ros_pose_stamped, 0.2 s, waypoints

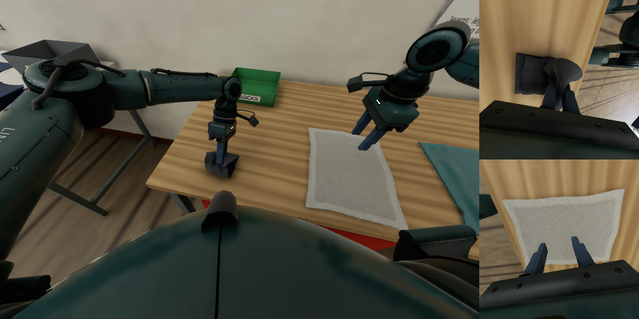R 384 -357 972, 1 0 -100, 98 -22 1, 48. L 426 25 870, -45 17 -88, -82 32 48, 12. Base. Head -5 52. Camera 104 -6 1275, 61 -5 -79, -9 -100 0
right_pose: {position: {x: 0.3838, y: -0.3567, z: 0.9719}, orientation: {x: 0.780, y: 0.625, z: 0.001, w: 0.003}}
right_gripper: {position: 0.0482}
left_pose: {position: {x: 0.4263, y: 0.0254, z: 0.8700}, orientation: {x: 0.545, y: -0.801, z: -0.203, w: 0.143}}
left_gripper: {position: 0.0124}
base: {forward: 0.0000, left: 0.0000, turn_left: 0.000}
head: {pan: -0.085, tilt: 0.909}

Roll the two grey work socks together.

right_pose: {position: {x: 0.3840, y: -0.3564, z: 0.9716}, orientation: {x: 0.781, y: 0.624, z: 0.002, w: 0.003}}
left_pose: {position: {x: 0.4308, y: 0.0239, z: 0.8674}, orientation: {x: 0.545, y: -0.792, z: -0.225, w: 0.158}}
left_gripper: {position: 0.0071}
base: {forward: -0.0002, left: 0.0004, turn_left: 0.000}
